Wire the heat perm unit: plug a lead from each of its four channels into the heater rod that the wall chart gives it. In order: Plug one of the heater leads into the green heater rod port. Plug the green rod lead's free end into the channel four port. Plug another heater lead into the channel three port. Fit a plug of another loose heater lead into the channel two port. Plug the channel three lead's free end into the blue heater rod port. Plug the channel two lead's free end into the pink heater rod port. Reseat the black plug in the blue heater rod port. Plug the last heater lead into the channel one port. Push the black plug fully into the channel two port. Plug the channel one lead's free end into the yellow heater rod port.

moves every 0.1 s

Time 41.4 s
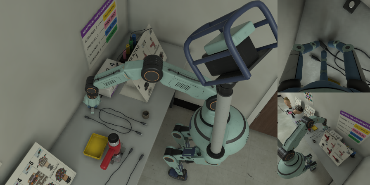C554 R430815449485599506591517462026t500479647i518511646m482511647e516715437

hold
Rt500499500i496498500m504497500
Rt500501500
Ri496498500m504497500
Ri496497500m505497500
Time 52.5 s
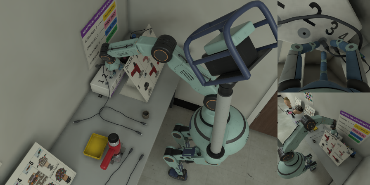C554 R465794508511594532528466590033t500479644i524515646m478512647e530701456

R499496501498500500500t500487504
R499497500496500501500t500489502i502500500
R498497500493500502500t500493501i498500500
R498497500490500503500t500497501i496500501
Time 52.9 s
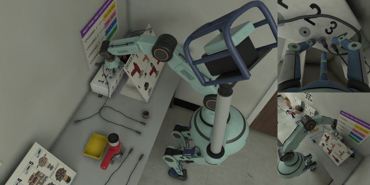C554 R464792507510596526528472592048t500465648i533513646m477513647e531700457

R497498501488500504500t500505499i494500501
R497499501486501505500t500508499i494501501
R497500501487501505500t500508498i494501500
R498500501489500504500i495501500
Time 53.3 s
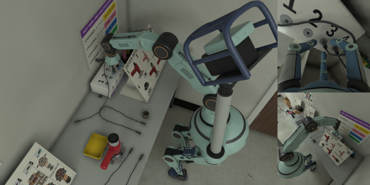C554 R463792507503600507530492595040t500471647i526514647m477513647e532702462

R498500500493500503500i496500500
R499500500496500502500
hold
hold
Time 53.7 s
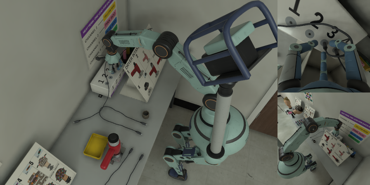C554 R462792507500600500530500595036t500473647i522513647m477513647e533703464

hold
hold
Ri501500500
hold
hold
Ri501501500
Ri502501500
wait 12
Ri500501499
hold
hold
hold
Ri500501501
hold
hold
Ri501500501
hold
hold
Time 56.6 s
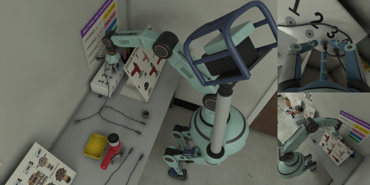C554 R462792507500600500530500595037t500473647i523513647m477513647e533703464

hold
hold
Ri500500499
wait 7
Ri501500501
hold
hold
hold
hold
hold
Ri499500500
hold
hold
Ri500501500
hold
Rt500504500i496498500m503498500
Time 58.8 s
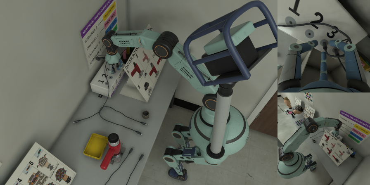C554 R462792507500600500530500595036t500473647i522513647m477513647e533703464

Rt500505500i495497500m505498500
R500500499t500505500m505498500
Rt500505500i495497500m505498500
Rt500505500i495497500m505497500
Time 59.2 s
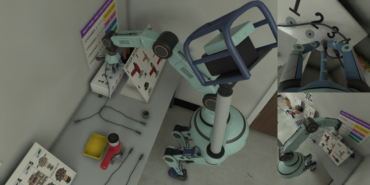C554 R462792507500600500530500595024t500480647i517510647m482511647e533702464

Rt500505500i495497500
Rt500505500i495497500m505497500
Rt500505500i499499499m505497500
Rt500505500i500500499m505497500
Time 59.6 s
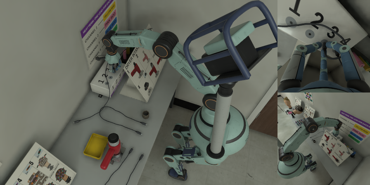C554 R462792507500600500530500595013t500486647i514508647m488507647e533702464

Rt500505500m505497500
Rt500505500m505497500
Rt500505500m501499499
Rt500506497i492495496m508495495
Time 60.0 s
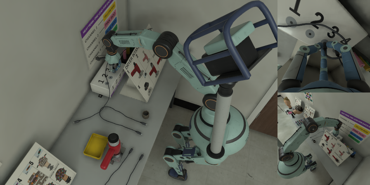C554 R462791507500600500530500595010t500490647i515508647m490506648e533702464

Rt500512493i483490491m517490489
Rt500518489i476486485m524486483
Rt500513493i482490490m519489488
Rt500512494i484491491m517490490
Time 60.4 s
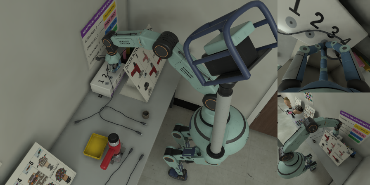C554 R462792507500600500530500595006t500491646i513507646m491505647e533703464

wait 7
Rt500514492i481490489m519489487
R500501500t500518489i476487484m524486482
R500502500t500519488i475486483m525486481
R500503500
R500504500t500519488i473486482m526485480
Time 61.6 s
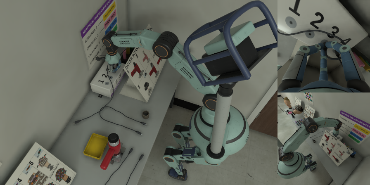C554 R462792507500600500530500595006t500492646i513507646m492505646e533703464

R500505500t500522486i471484479m529484477
R500508500t500524484i468482475m531482473
R500510500t500525483i467482474m532482472
R500511500
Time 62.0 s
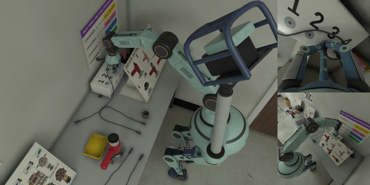C554 R462793507499600500530500595005t500492646i513507646m492504646e532703464

R500510500
R500511501
R500512501
hold
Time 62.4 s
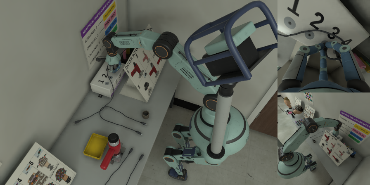C554 R462793506499600501530500595004t500492645i513507646m492503646e532703464

hold
R500513501
R500513500
R500509500
R500504501
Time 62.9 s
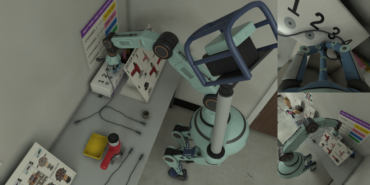C554 R462793506499600501530500595004t500493645i513507646m492503646e532703464

R500500501
R500498501
R501498501
Rt500519488i473485481m527487480
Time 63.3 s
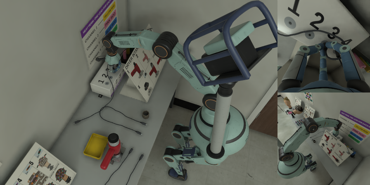C554 R462793506500600500530500595004t500493645i513507646m491503646e532703464

R500498500t500517490i475486484m525488483
hold
Ri476486484m524488483
Rt500509493i483491489m516493488
Rt500493499i499500497m499503497
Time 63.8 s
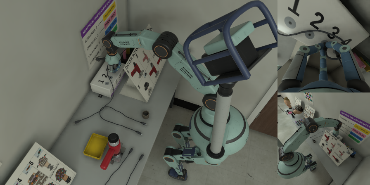C554 R462793507500600500530500595006t500491646i513507646m491503646e532703464

Rt500482501i510506500m486510500
Rt500480501i512507500m484512500
Ri512508501m484511501
Rt500494500i509506501m493505501
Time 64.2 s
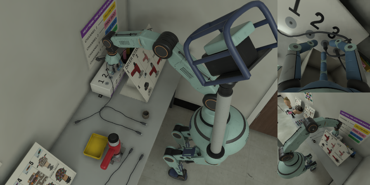C554 R462792506500600500530500595040t500472646i524513646m476514646e532703464

Ri507505501
hold
Rt500501500m501499500
Ri501501500
R500498501i500501500
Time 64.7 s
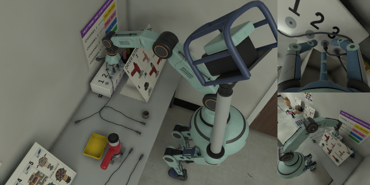C554 R462792506500600500530500595043t500472646i528516647m475514647e533703464

R500495501i499500500
R500491500i499500500
R500486500i498500500
R500480500
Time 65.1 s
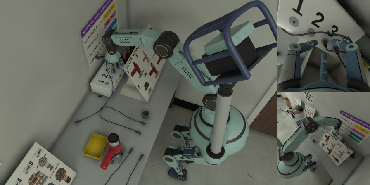C554 R462788506500600500530500595041t500472646i525515646m475514647e533701463

R500476501i499500501
R500477501
R500482500
R499490500i499499500
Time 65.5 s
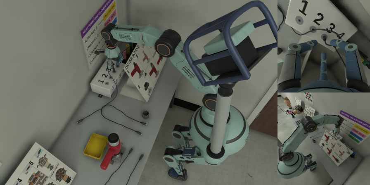C554 R462779507499600500530500595041t500472646i525515647m475514647e535699462

hold
R500500500
hold
hold
hold
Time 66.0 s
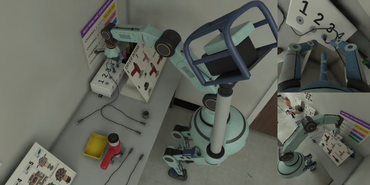C554 R462778507500600500530500595040t500472646i524514647m475514647e535699462

R498491492500493500500t500504500i495496499m504498500
R495482482500485499500
R492479465501474499500t500504500i495497499m504498500
R489481450502465500500i499500500m502499500
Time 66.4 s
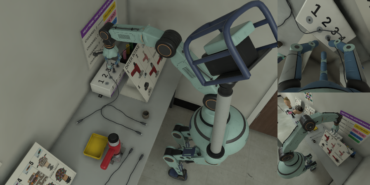C554 R461774501500600500515500599033t500475646i521512647m478513647e535696458

R492486442501464500500t500507498i491495496m510494496
R497490441500466500500t500502500i499499500m502499500
R504495441498470499500t500507498i490494496m510494496
R510498441496476498500t500498501i503502501m498501501
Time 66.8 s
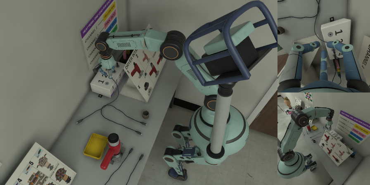C554 R458768476499600502462498593022t500480645i516509645m484509645e539687446

R517503443495481497500t500499501i503502501m497501501
R522508446495485497500
R527513448495488497500t500499501i503502502
R530517451495489496500m499501501
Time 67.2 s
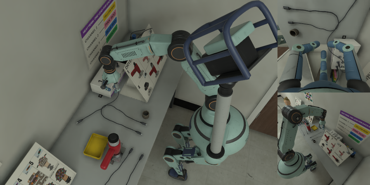C554 R467771449504600495437506578025t500479646i518510646m482510646e545680438

R531523454495490496500
R531528457496491497500
R530531460498490497500
R530534462498490498500
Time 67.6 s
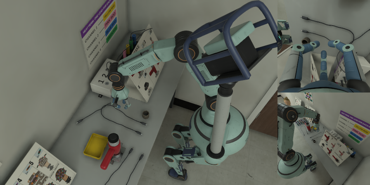C554 R481783429510599492426513566027t500479647i519511647m481511647e549677433

R529538463498489499500
R528540466499489499500
R523537473499491499500
R518533480499493499500
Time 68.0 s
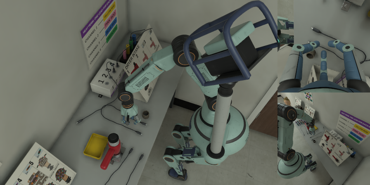C554 R491798416512599492418514555027t500479647i519511647m481511647e546678428

R511525488499495499500
R506518493499496500500
R502511497499497500500
R501507499
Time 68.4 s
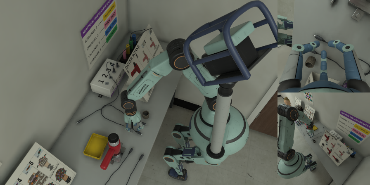C554 R496808411514599492414516548027t500479647i519511647m481511647e543681426

hold
hold
hold
R506507497500499500500
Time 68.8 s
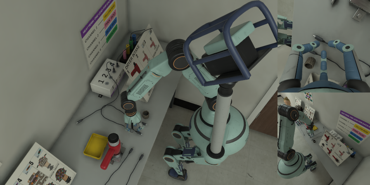C554 R496809411514599492414516548027t500479647i519511647m481511647e542682426

R511514493500498500500
R508514494
R504510497
R501507499
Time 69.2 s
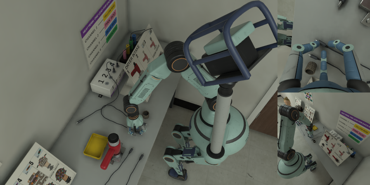C554 R499814409514599492413516547027t500479647i519511647m481511647e540683425

R500505500
R500503500
R500504500
R500504499
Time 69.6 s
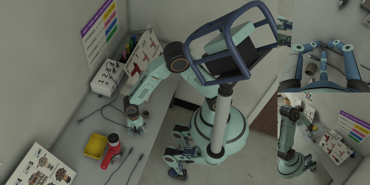C554 R499815409514599492413516547026t500480646i519511647m481511647e540684425

R501504499
R502504499t500498501
R502503499
R502503498t500496502
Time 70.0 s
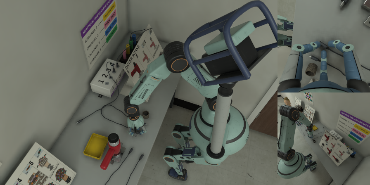C554 R500815408514599492413516547025t500481645i519511647m481511647e540683425

R503503498
Rt500496502
hold
Rt500497502
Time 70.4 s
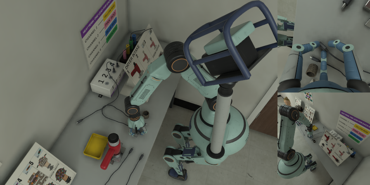C554 R500816408514599492413516547027t500479646i519511647m481511647e540683425

hold
Rt500498501i495497500m505497500
Rt500499500
Ri495497500
Ri495497499m505497499
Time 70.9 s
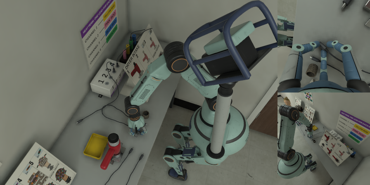C554 R501816408514599492413516547020t500479646i515509647m486508647e540683425

Ri495497500m505497500
R500502500i495497500
Ri499499499m501499499
Rt500503499i495497496m505497496
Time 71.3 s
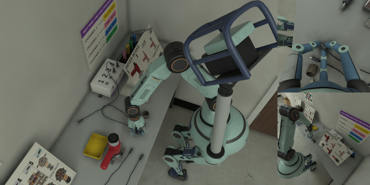C554 R500816408514599492413516547016t500479646i512507648m488507648e540683425

Rt500505498i494497495m507497495
R501499500
R501497500i493497497m507497497
R501493500t500505499i493496497m507496497
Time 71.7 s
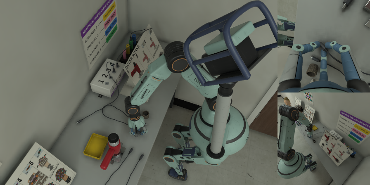C554 R501815408514599492413516547014t500481645i511506646m489506646e541683425

R502489499i491496496m508496496
R502486499t500504499
R501485499m509496495
R501486499
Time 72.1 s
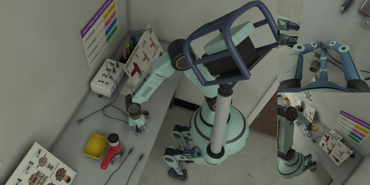C554 R501810407514599492413516547012t500482645i511505646m489505646e545680425

R501488499
R501492500m509497496
R500495500
hold
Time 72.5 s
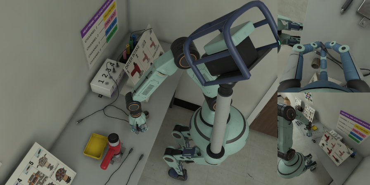C554 R502806407514599492413516547012t500482645i511505646m489505646e547678425

Ri491497496
hold
hold
R495489503502502502500t500509496i484493491m516493491
R487478508503505505500t500514493i479490486m521490486
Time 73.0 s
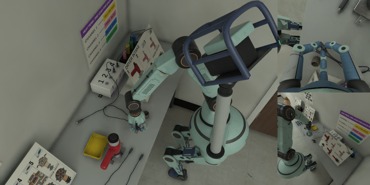C554 R500802408511599494414513549010t500483645i510505646m489505646e548677426

R472477517505509509500t500514492i478490485m522490485
R456481526507512511500t500513493i477490484m523489484
R448486529508512512500t500513493i477490484m524489484
R446489528509512512500t500513493i476489483m525489483
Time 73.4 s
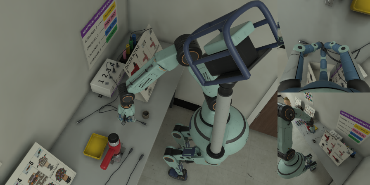C554 R481795419495600503423494563009t500485644i510505645m490505645e550676428

R446489528510511513500t500514493i475489482m525488482
R448487530511511513500t500515492i474489481m526488481
R453483535511511513500i473489480m527488480
R459480541512512512500
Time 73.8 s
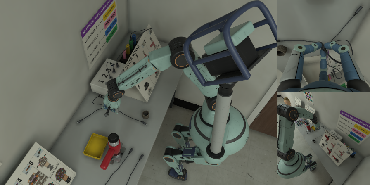C554 R459788435480596521437471572008t500485644i510505645m490505645e544680428

R468477548512513511500
R476478552512514510500
R484483557513516509500
R490491560513519507500
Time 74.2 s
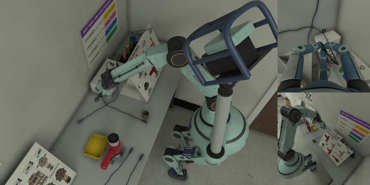C554 R450779459475587543460451577008t500485644i510505645m490505645e542682431

R497504560512521506500
R502516557511521505500
R506520550509518503500
R508519540506513502500i473490480m528489479
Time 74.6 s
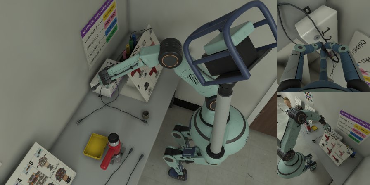C554 R452785482486579560485438577008t500485644i510505645m490505645e535689436

R509514530504509501500
R508509522503505500500
R506506515502503500500
R504504510
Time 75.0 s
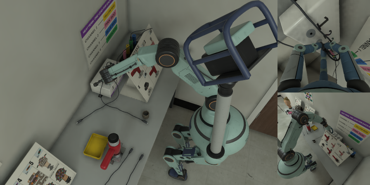C554 R455788491490576564491436576008t500486644i510505645m490505645e532692440

R502502505501500500500
R501500502501500500500
R501500501
hold
